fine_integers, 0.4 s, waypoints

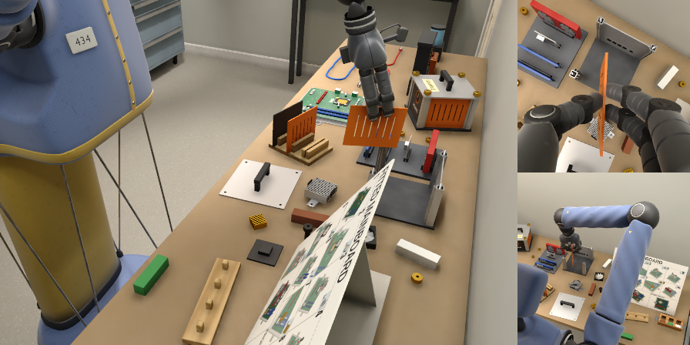R 761 123 230, 32 8 -95, 37 -93 5, 0, tips 0 -11 176, 15 10 178, -15 9 178. Base. Camera 837 -772 662, -30 76 -57, 93 37 1
76089,12301,22976,-30250,-6021,-5151,0,0,-1132,17619,1517,962,17763,-1517,888,17805,0,0,0

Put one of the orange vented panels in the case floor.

84546,5850,22251,-31469,529,-6247,0,0,-112,17168,1517,293,17478,-1517,31,17475,1,-1,0
